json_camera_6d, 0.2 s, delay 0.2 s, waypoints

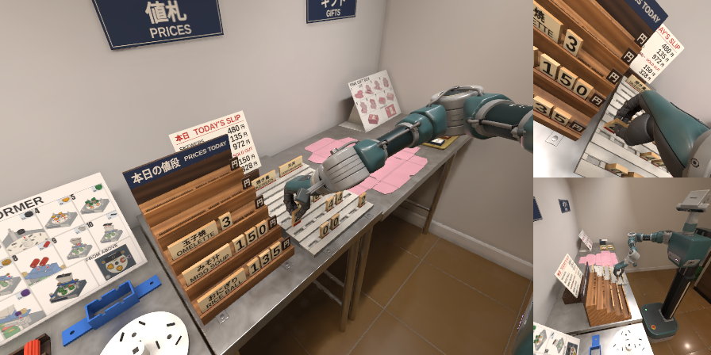R 82 94 665, 2 79 62, -64 -47 61, 3, tips 15 38 124, 24 55 125, 6 56 125, -10 40 61, -21 40 55. Base. Camera 519, -9 -84 -54
{"arm": {"position": [0.082, 0.094, 0.665], "rotation": [-0.768, 0.406, -0.495, -0.640, -0.467, 0.610], "gripper": 0.003, "thumb": [0.015, 0.038, 0.124], "index": [0.024, 0.055, 0.125], "middle": [0.006, 0.056, 0.125], "ring": [-0.010, 0.040, 0.061], "little": [-0.021, 0.040, 0.055]}, "base": [0.000, 0.000, 0.000]}

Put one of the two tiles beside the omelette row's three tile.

{"arm": {"position": [0.023, 0.053, 0.612], "rotation": [-0.773, 0.405, -0.489, -0.635, -0.469, 0.614], "gripper": 0.000, "thumb": [0.017, 0.054, 0.118], "index": [0.022, 0.047, 0.122], "middle": [0.005, 0.048, 0.122], "ring": [-0.010, 0.041, 0.058], "little": [-0.021, 0.041, 0.052]}, "base": [0.000, 0.000, 0.000]}
